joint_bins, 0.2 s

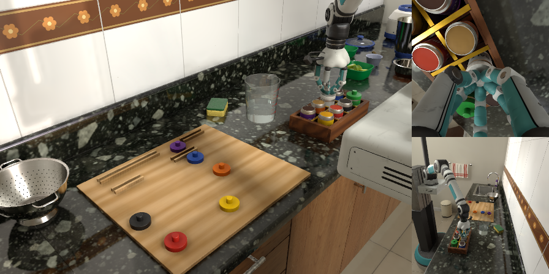R joints 45 61 71 0 48 35, 526 -461 949, 0 0 -100, 17 -98 0, 10, tips 0 -13 146, 12 -4 146, 7 10 147, -7 10 146, -13 -4 146. Torso joints 842. Base. Camera -30 664 1463, 63 -60 -50, -70 -71 -3

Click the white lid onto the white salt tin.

128 131 127 128 127 128 0 128 128 128 128 128 128 128 128 128 128 128 128 128 128 128 128 128 128 128
